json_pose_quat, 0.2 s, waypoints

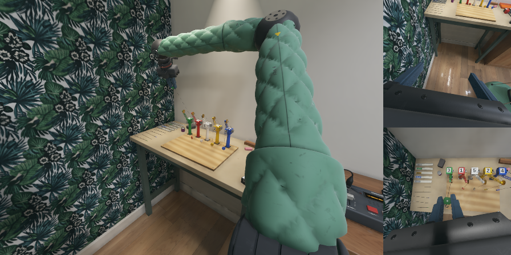R 727 -780 370, 9 -48 -87, -98 -18 0, 18. L 829 -31 197, 1 -76 -65, -99 7 -11, 110. Camera 114 -81 477, 53 -77 -37, -82 -57 1
{"right": {"position": [0.727, -0.780, 0.370], "rotation": [0.162, 0.744, -0.618, 0.194], "gripper": 0.018}, "left": {"position": [0.829, -0.031, 0.197], "rotation": [0.270, 0.602, -0.681, 0.318], "gripper": 0.110}}

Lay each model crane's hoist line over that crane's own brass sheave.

{"right": {"position": [0.727, -0.779, 0.371], "rotation": [0.163, 0.744, -0.618, 0.194], "gripper": 0.000}, "left": {"rotation": [0.271, 0.601, -0.681, 0.318]}}
